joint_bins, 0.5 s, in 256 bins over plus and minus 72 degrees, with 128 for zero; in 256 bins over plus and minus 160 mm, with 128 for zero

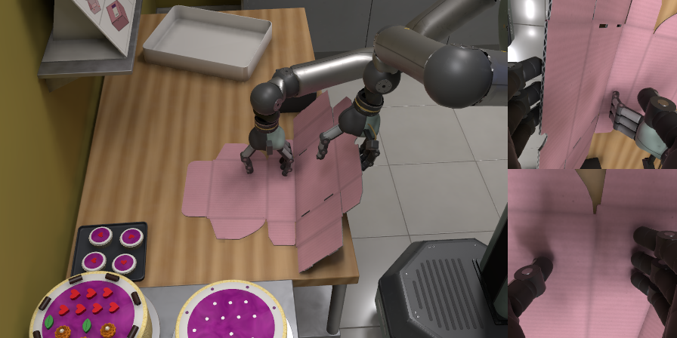R joints 46 -9 -8 44 -36 -91 -136, 666 -61 840, -1 0 -100, -100 -7 1, 71, tips 0 -46 145, 23 44 147, 0 43 147, -23 44 147. L joints 109 18 -116 115 -67 -7 8, 499 68 1001, 26 2 -96, 96 5 26, 82, tips 0 51 145, 23 -49 147, 0 -49 147, -23 -46 147. Torso joints 805. Base. Camera 736 1036 1992, -2 -69 -73, -100 5 -2

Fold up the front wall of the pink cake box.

128 128 128 128 128 128 128 157 128 128 127 128 129 128 128 128 128 128 128 127 123 124 126 138 127 114 141 166 128 128 128 128 128 128 128 128 128 128 125 127 128 128 128 128
